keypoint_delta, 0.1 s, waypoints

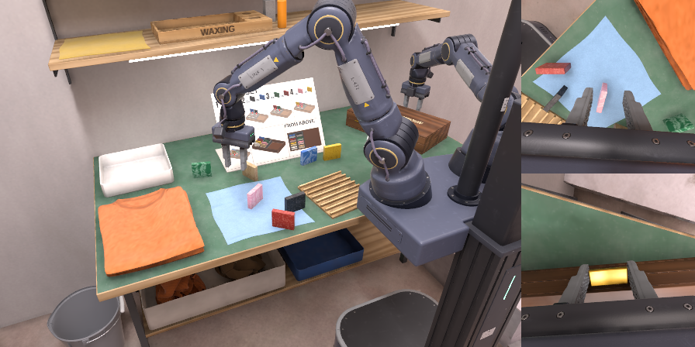R 652 730 1603, 0 100 0, 66 0 -75, 50. L -93 582 945, -1 100 0, -91 -1 41, 40. Base. Camera 1614, -2 55 84, 100 4 0

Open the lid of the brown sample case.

R494489495515499503506499513 L499500500502501500502500500 B501500500
